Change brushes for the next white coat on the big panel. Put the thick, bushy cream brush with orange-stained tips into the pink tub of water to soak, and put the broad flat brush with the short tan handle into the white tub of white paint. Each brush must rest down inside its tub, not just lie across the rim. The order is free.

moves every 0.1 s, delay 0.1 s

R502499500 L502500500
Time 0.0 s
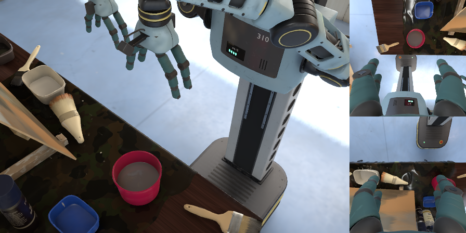C549 R451653469500600500576500436112t519434631i519566631m481566631r481434631e474612541 L493620389500600500423500564111t519566631i519434631m481434631r481566631e562597403

R500500501
R493502503498498500500
R480507506496496500500
R466515510493492500500
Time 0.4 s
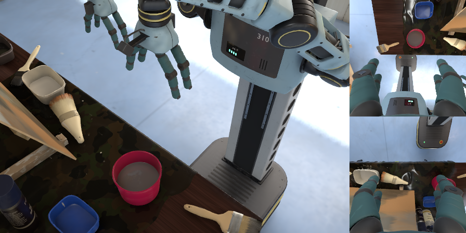C549 R450654470500600499577499436112t519434631i519566631m481566631r481434631e474612541 L493620388500600500423500564111t519566631i519434631m481434631r481566631e562597403

R453527513492488500500
R444541514492483500500e483549504
R441557510495477500500e478557496
R443571503498470501500e472562484
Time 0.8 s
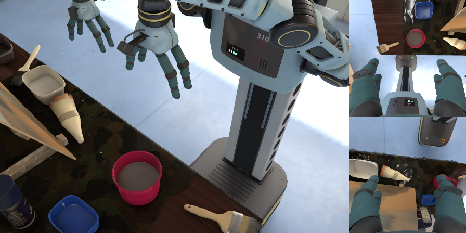C549 R434663473503599490585492448112t519434631i519566631m481566631r481434631e470623544 L493620389500600500423500564111t519566631i519434631m481434631r481566631e562597403

R450581492503464502500e471561472 L503500500e497504501
R458584480507458504500
R467578470512453506500e472545451
R474567465516451508500e474533444
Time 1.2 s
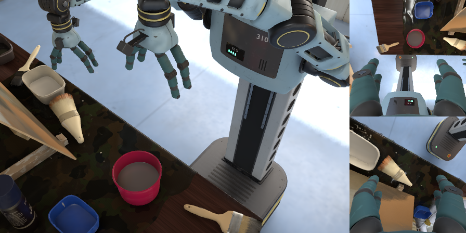C549 R417689471506600493599493486112t519434631i519566631m481566631r481434631e461644537 L493620389500600500423500564111t519566631i519434631m481434631r481566631e562598403

R479552465517453509500e479522445
R482536468517458510500e484511451
R485522474515466509500e489507459
R488511482512476508500e493503470
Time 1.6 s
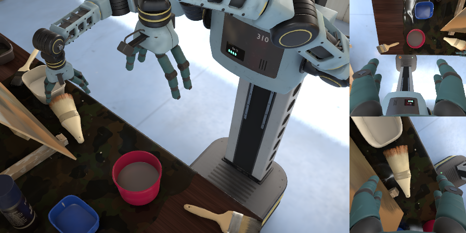C549 R410706460496599513593499536112t519434631i519566631m481566631r481434631e454653519 L493620388500600500423500564111t519566631i519434631m481434631r481566631e563597403

R493505490507486505500e496501482
R498501495
hold
hold
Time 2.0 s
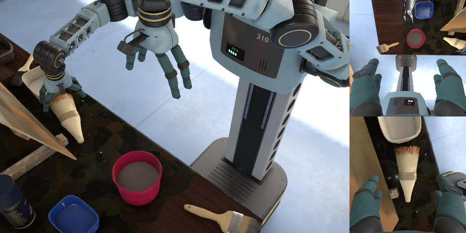C549 R407709457489597520586499551112t519434631i519566631m481566631r481434631e452653512 L493620389500600500423500564111t519566631i519434631m481434631r481566631e562597403

hold
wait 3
R503498501
hold
hold
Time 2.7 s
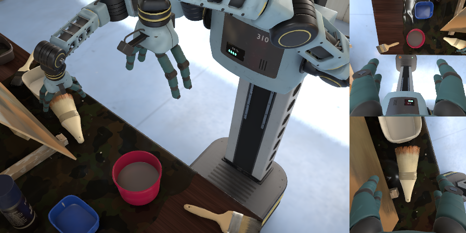C549 R407708457488597520586500551112t519434631i519566631m481566631r481434631e452653512 L493620389500600500423500564111t519566631i519434631m481434631r481566631e562597403

hold
R501500500t500501500i500499500m500499500r500501500
R501503500t500505500i500495500m500495500r500505500
R501508500
R502516500t500505500i500496500m500496500r500504500
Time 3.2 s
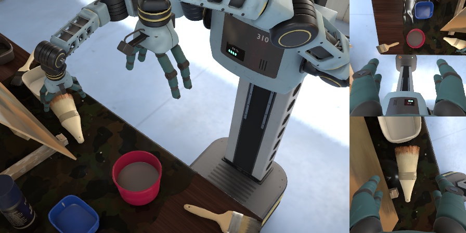C549 R407709457488597520586500551109t519437631i519563631m481563631r481437631e452653512 L493620389500600500423500564111t519566631i519434631m481434631r481566631e562597403

R502524500t500504500i500496500m500496500r500504500
R502530500t500504500i500496500m500496500r500504500
R501530500i500496501m500496501r500504501
R501525500t500514502i500478503m500478503r500522503
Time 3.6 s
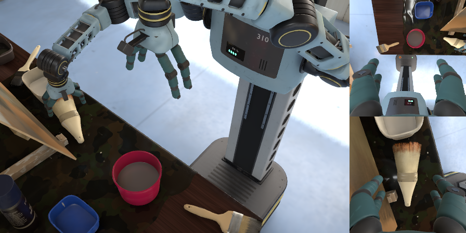C549 R407717457489597520586500551099t519443631i519558631m481558631r481442631e452655512 L493620389500600500423500564111t519566631i519434631m481434631r481566631e562597403

R501518500t500505501i500492501m500492501r500508501
Rt500514501i500478500m500478500r500522500
Rt500493498i500510497m500510497r500490497
hold
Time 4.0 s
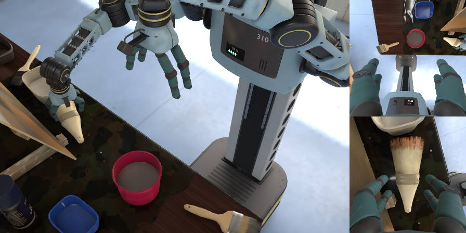C549 R407723457488597520586500551070t519454633i519541633m481541633r481459633e453657511 L493620389500600500423500564111t519566631i519434631m481434631r481566631e562597403

hold
hold
Rt500499500
R501502500t500504501i500494501m500494501r500506501
R501507500t500516501i500476501m500476501r500524501
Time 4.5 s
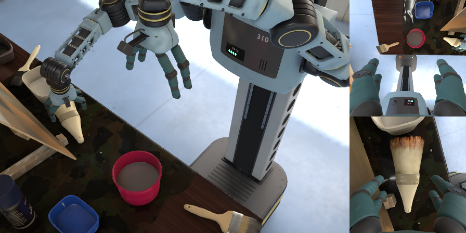C549 R407723457488597520586500551095t519444631i519556631m481555631r481444631e453657511 L493620389500600500423500564111t519566631i519434631m481434631r481566631e562597403

R501515500t500506501i500491501m500491501r500509501
R501522500t500518499i500473498m500473498r500527498
R501527500t500495499i500509499m500509499r500491499
R501527500
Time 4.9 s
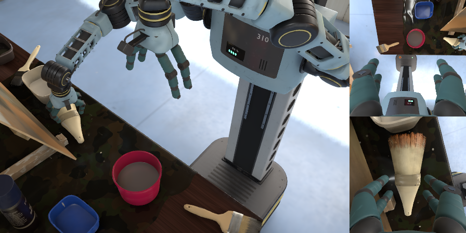C549 R407727456489597520586500551066t519457632i519538632m481538632r481462632e453659510 L493620389500600500423500564111t519566631i519434631m481434631r481566631e562597403

R501523500
R502517500
R501510500
hold
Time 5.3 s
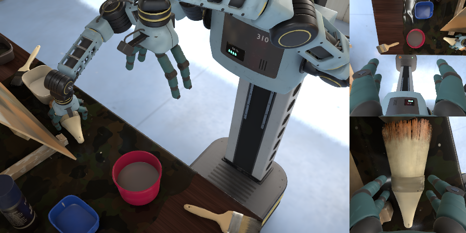C549 R407736456489597520586500551083t519450631i519549632m481549632r481451632e453662508 L493620389500600500423500564111t519566631i519434631m481434631r481566631e562597403

hold
hold
hold
Rt500505500i500496500m500496500r500504500
hold
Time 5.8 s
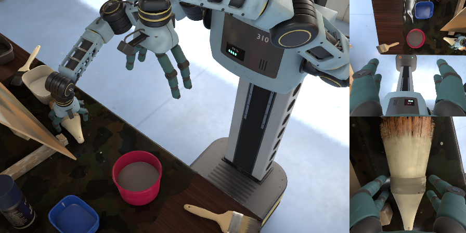C549 R407737456488597520586500551084t519450631i519550631m481550631r481450631e453662508 L493620389500600500423500564111t519566631i519434631m481434631r481566631e562597403

Rt500505500i500496500m500496500r500504500
Rt500505500i500496500m500496500r500504500
Rt500505500i500496500m500496500r500504500
Rt500505500i500496500m500496500r500504500
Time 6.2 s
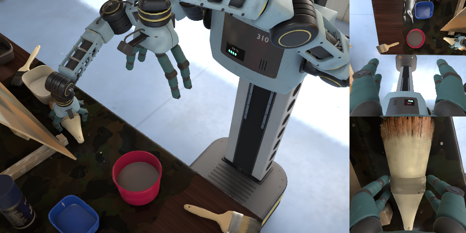C549 R407737456488597520586500551072t519457631i519545631m481545631r481455631e453662508 L493620389500600500423500564111t519566631i519434631m481434631r481566631e562597403

Rt500505500i500496500m500496500r500504500
Rt500505500i500496500m500496500r500504500
Rt500499500i500501500m500496500r500504500
Rt500499500m500495500r500505500
Rm500495500r500505500
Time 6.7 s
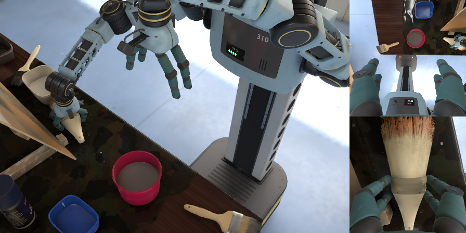C549 R407737456488597520586500551067t519460631i519544631m481540631r481460631e453662508 L493620389500600500423500564111t519566631i519434631m481434631r481566631e562597403

Rm500495500r500505500
Rm500501500r500505500
Rt500501500i500499500m500499500r500501500
Rt500508499i500489499m500489498r500511498
Rt500515499i500478498m500477496r500521496
Rt500519497i500471495m500471493r500528492
Rr500527493
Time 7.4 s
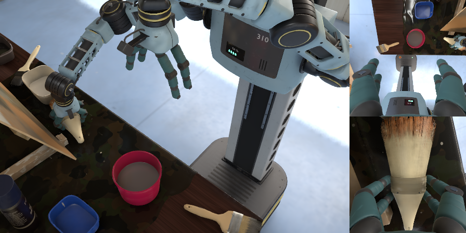C549 R407737456488597520586500551063t519462631i519541631m481536631r481467631e453662508 L493620389500600500423500564111t519566631i519434631m481434631r481566631e562597403

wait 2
R502494501
R502487500
R502476500
R504466498
R508457493498500499500
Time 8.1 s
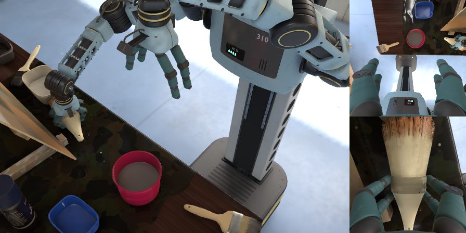C549 R407734456488597520586500551063t519462631i519541631m481536631r481467631e453661508 L493620389500600500423500564111t519566631i519434631m481434631r481566631e562597403

R515452486496499497500
R523452478493499495500
R531453470490499494500
R537455464489500493500
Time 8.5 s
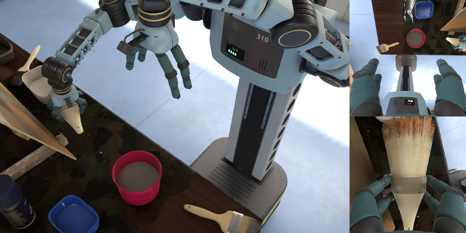C549 R411720453491598516586500552063t519462631i519541631m481536631r481467631e453657511 L493620389500600500423500564111t519566631i519434631m481434631r481566631e562597403

R540456461488500492500
R542459458487499491500
R544462456486499491500
R546466455485499490500
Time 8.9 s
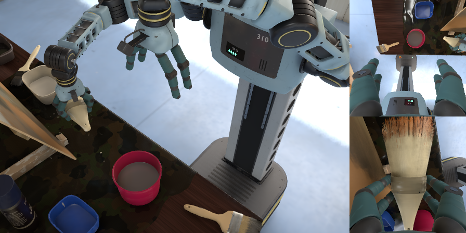C549 R423706440499600502585500552063t519462631i519541631m481536631r481467631e452655510 L493620389500600500423500564111t519566631i519434631m481434631r481566631e562597403

R547469454485499490500
R549472452485499490500e498499482
R550474451484499490500
R550476451484499490500
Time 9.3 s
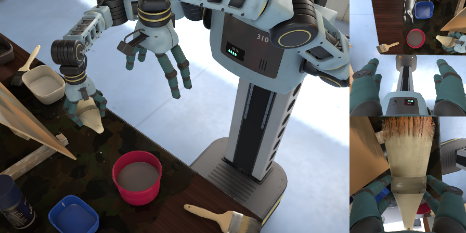C549 R438696425509599486585500553063t519462631i519541631m481536631r481467631e452654506 L493620389500600500423500564111t519566631i519434631m481434631r481566631e562597403

R550477451484499489500
R550481451484499489500
R550486450484499489500
R551492450483499490500
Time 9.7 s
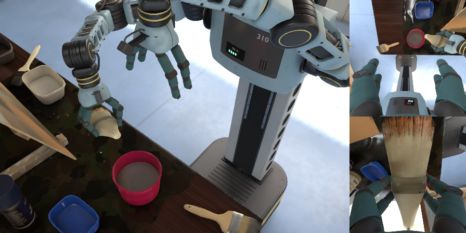C549 R454689408521593469584499554063t519462631i519541631m481536631r481467631e451656499 L493620389500600500423500564111t519566631i519434631m481434631r481566631e562597403

R550496450483499490500
R547499454484499490500
R542500460486499491500
R533501469490500493500
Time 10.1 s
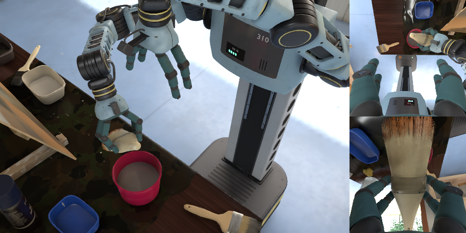C549 R470687392531583454583500555063t519462631i519541631m481536631r481467631e453660492 L493620389500600500423500564111t519566631i519434631m481434631r481566631e562597404

R524500478493500496500
R514500488496500498500
hold
hold
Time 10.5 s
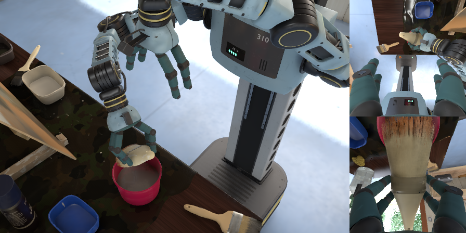C549 R479687383536576446583500556063t519462631i519541631m481536631r481467631e455664487 L493620389500600500423500564111t519566631i519434631m481434631r481566631e562597404

hold
hold
R502507500
R502517500
R501534500
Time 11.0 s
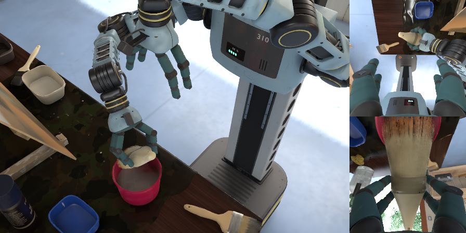C549 R479687383536576446583500556063t519462631i519541631m481536631r481467631e455664487 L493620389500600500423500564111t519566631i519434631m481434631r481566631e562597404

R501548500
R501554501
R501552501
R502542501
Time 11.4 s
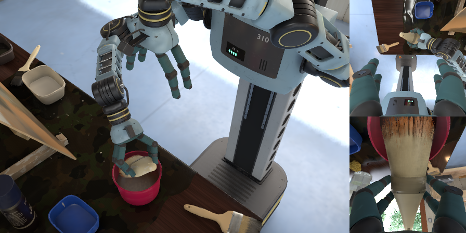C549 R479701383537576446583500556063t519462631i519541631m481536631r481467631e456669488 L493620389500600500423500564111t519566631i519434631m481434631r481566631e562597404

R501531501
R502521501
R501513501
R501507500
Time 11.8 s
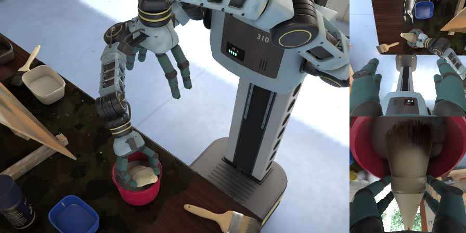C549 R479714383537576446583500556063t519462631i519541631m481536631r481467631e458673489 L493620389500600500423500564111t519566631i519434631m481434631r481566631e562597404

hold
hold
hold
Rt500513499i500479498m500479496r500520496 L506504498500503500500t500495500i500505500m500505500r500495500
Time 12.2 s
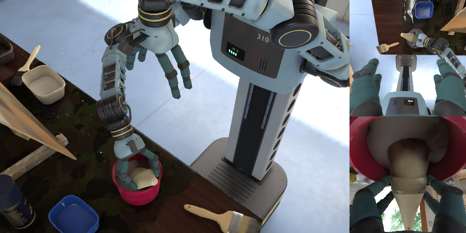C549 R479715383536576446583500556063t519462631i519541631m481536631r481467631e459674489 L494620389500600500423500564111t519566631i519434631m481434631r481566631e562597404

Rt500504500i500493500m500493499r500507499 L511509495500506500500e519490485
Rt500499500i500501500m500501500r500499500 L521518490500512500500t500495500i500505500m500505500r500495500
Rt500497500i500503500m500503500r500497500 L531527485500518501500t500495500i500505500m500505500r500495500
Rt500495500i500505500m500505500r500495500 L539537481500523501500t500497501i500504501m500504501r500495501
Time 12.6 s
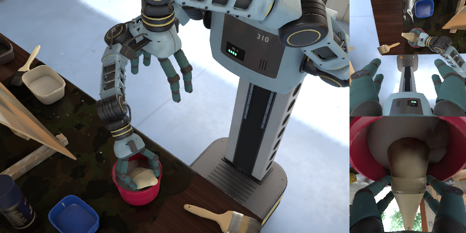C549 R479715383536576446583500556065t519461631i519543631m481538631r481465631e459674489 L496623387500600500427500569105t519561631i519439631m481439631r481561631e567594400

Rt500490500i500510500m500511500r500485500 L544544479500527501500t500485502i500522503m500522503r500477503
Rt500492500i500506500m500509500r500487500 L545550479500528500500t500495501i500508502m500508502r500492502
R501499501t500496500i500501500r500492500 L543554480500527500500t500485501i500523501m500523501r500477501e544504467
R500497502m500502500 L541557481500526499500t500507498i500490497m500490497r500510497e539513465
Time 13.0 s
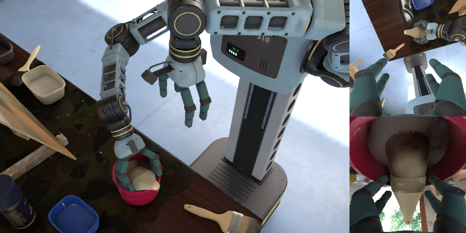C549 R479715383536576446583500556082t519452631i519550631m481546631r481454631e459674489 L509637380499600500449500586081t519550633i519453634m481453634r481547634e585589388

R498493505 L539559482500524499500i500488497m500488497e535520463
R495486509 L538560482500524499500e532524464
R493478512 L537561482500523500500
R491468516 L537561483500523500500e529532468
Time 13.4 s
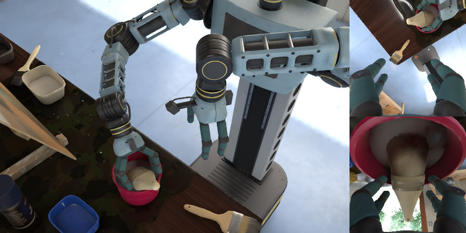C549 R478714384536576446583500556081t519452631i519549631m481548631r481452631e458673491 L521656374500600500476500597094t519556631i519446632m481446632r481554632e598594376

R490459518 L535562484500522500500e527536469
R490456517 L533563484500521500500r500501500e525542470
R491458515500500499500 L532564485500520500500e523546472
R494466511 L530565485500519500500e522546476
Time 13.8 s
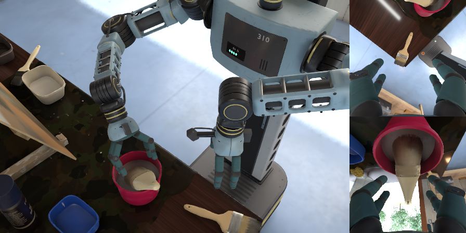C549 R475702389536576446583500555081t519452631i519549631m481548631r481452631e455668495 L533677368499600500501500600097t519557631i519443631m481443631r481557631e608605366

R496476508 L529565486500518500500e521546480
R498486505 L528565487500517500500e519544485
L526564488499516500500e517545488
L521561490499513500500e510539491
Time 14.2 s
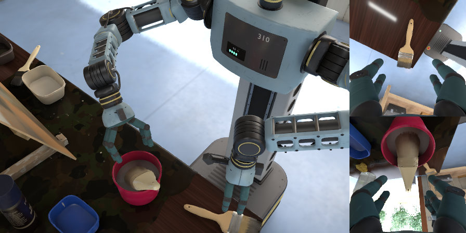C549 R473693392536575445583500555081t519452631i519549631m481548631r481452631e454665498 L542699363499600501523500597097t519557631i519443631m481443631r481557631e616620359

L515557493499509500500e504536493
L509550496500505500500e500533494
L505542499
L502531500
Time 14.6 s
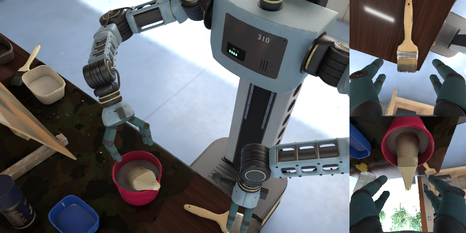C549 R473692392537575446583500556081t519452631i519549631m481548631r481452631e454665498 L548719360500600500535500594097t519557631i519443631m481443631r481557631e618633356

L501521501
L501511501
hold
hold
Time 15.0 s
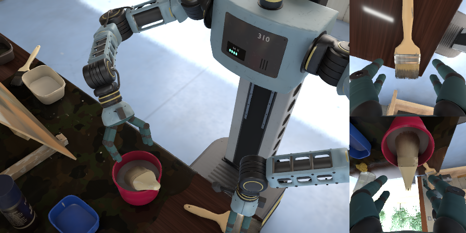C549 R473692392537575446583500556081t519452631i519549631m481548631r481452631e454664498 L548727360500600501535500594097t519557631i519443631m481443631r481557631e617638355

hold
hold
hold
hold
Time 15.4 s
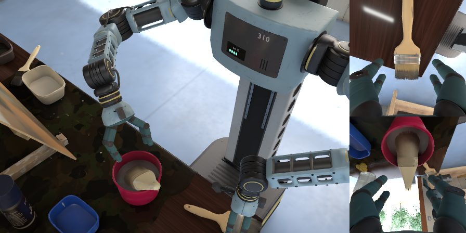C549 R473692392537575446583500556081t519452631i519549631m481548631r481452631e454664498 L549728360500600500535500594097t519557631i519443631m481443631r481557631e617638355

R500500501
hold
L501499501
hold
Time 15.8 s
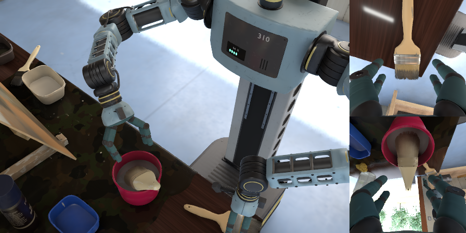C549 R473693392537575446583500556081t519452631i519549631m481548631r481452631e454664498 L549727360500600500535500594097t519557631i519443631m481443631r481557631e617638355

hold
L500504500t500496501i500505501m500505501r500495501
L500510500t500485502i500523502m500523502r500477502
L500519500t500496501i500506501m500506501r500494501
L501526500500501500500t500484500i500524499m500524499r500476499
L501528500t500504498i500492498m500492498r500507498
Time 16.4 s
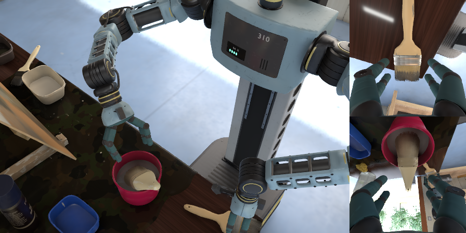C549 R473692392537575446583500556081t519452631i519549631m481548631r481452631e454664498 L548730359500600500535500594075t519548633i519456633m481456633r481544633e616639355

L501526500
L500520500e495515500
L501514501i500494499m500494499e499512500
Lt500501500e500509500
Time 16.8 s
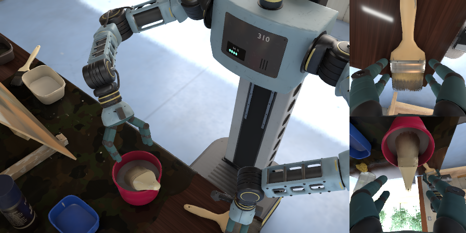C549 R473693392537575446583500556081t519452631i519549631m481548631r481452631e454664498 L549739359500600501536499593083t519550631i519451631m481451631r481549631e613643355

Re500501499 L501503501
hold
hold
hold
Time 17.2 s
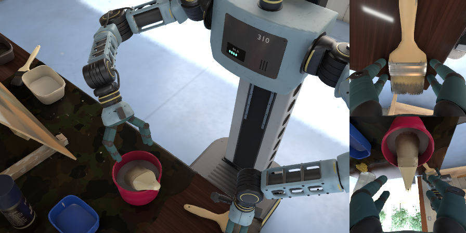C549 R473692392537575446583500556081t519452631i519549631m481548631r481452631e454665498 L549741359500600500536500593086t519551631i519449631m481449631r481551631e613645355

hold
Lt500494500i500505500m500505500r500494500
hold
Lt500494500i500505500m500506500
Lt500494500i500506500m500506500r500494500
